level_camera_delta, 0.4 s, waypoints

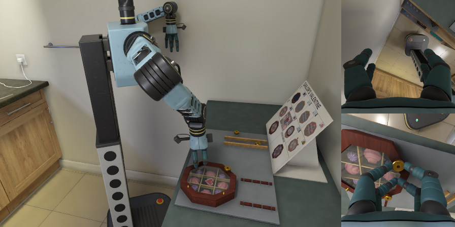R 92 599 769, 8 100 0, 3 0 100, 18, tips 18 -17 131, 19 18 131, -19 4 127, -19 -7 127. L -5 286 1474, 0 100 0, 25 0 -97, 106, tips 19 61 131, 19 -61 131, -19 -61 131, -19 61 131. Base. Camera 662, -2 44 90, 100 4 0

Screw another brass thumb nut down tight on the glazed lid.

R500500506500462500505t500497500i500503500m500503500r500497500 L500500500500499500501t500500500i500500500m500500500r500500500 B500500500
